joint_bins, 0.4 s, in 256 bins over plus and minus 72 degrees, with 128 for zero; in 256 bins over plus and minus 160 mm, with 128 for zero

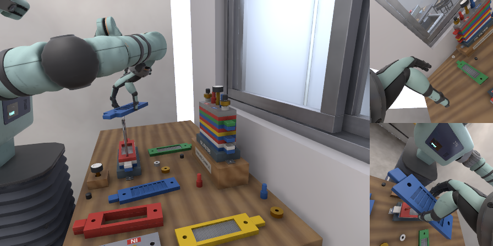R joints 97 50 -68 89 -85 116 55, 437 -86 1038, 0 0 -100, -86 51 0, 52, tips 13 7 105, 20 71 105, 5 71 105. L joints 97 70 -53 117 114 -114 106, 496 168 1126, 0 0 -100, -100 0 0, 81, tips 13 10 103, 18 -89 104, 3 -90 105. Torso joints 214. Base. Camera 450 -800 1180, 23 93 -28, 97 -25 -5

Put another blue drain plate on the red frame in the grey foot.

143 103 113 112 121 147 84 121 126 111 133 129 137 130 128 136 130 128 128 128 128 128 128 128 255 128 128 128 128 128 128 128 128 128 128 128 128 128
